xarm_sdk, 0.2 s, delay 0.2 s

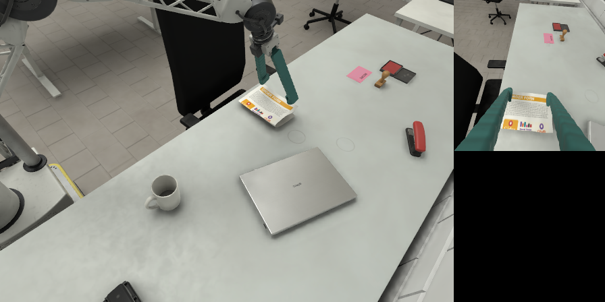R 498 1070 849, 3 46 -89, 100 -8 0, 130. Camera 943 306 1535, -41 45 -79, 70 71 4
arm.set_servo_cartesian([498.3, 1070.0, 849.5, -179.8, -27.3, 85.6])
arm.set_gripper_position(583)

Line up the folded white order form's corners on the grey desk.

arm.set_servo_cartesian([494.5, 1024.9, 844.4, -179.9, -14.4, 86.2])
arm.set_gripper_position(449)
